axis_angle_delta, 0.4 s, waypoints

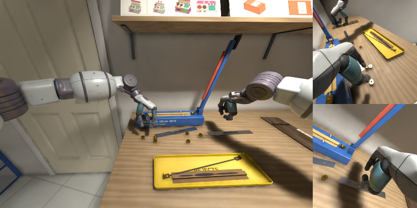R 849 -231 121, 5 0 -100, 98 18 5, 6, tips 25 39 133, 26 77 135, 9 54 92. L 708 188 91, -36 -4 -93, -15 99 2, 16, tips 21 -32 153, 23 -84 154, 8 -54 93. Base. Head 14 26. Camera 265 22 446, 87 22 -44, 24 -97 0

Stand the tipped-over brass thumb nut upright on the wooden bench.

right position: 1.4 -5.9 -5.6; rotation: 0.22 -0.70 -0.68 1.2; gripper: 0.6; thumb: 0.0 0.1 0.0; index: 0.0 0.0 0.0; middle: 0.0 0.0 0.0
left position: 1.2 -3.4 -2.9; rotation: -0.17 0.30 -0.94 13.5; gripper: 1.6; thumb: 0.0 0.0 0.0; index: -0.1 0.0 0.0; middle: 0.0 0.0 0.0
base: 0.0 0.0 0.0
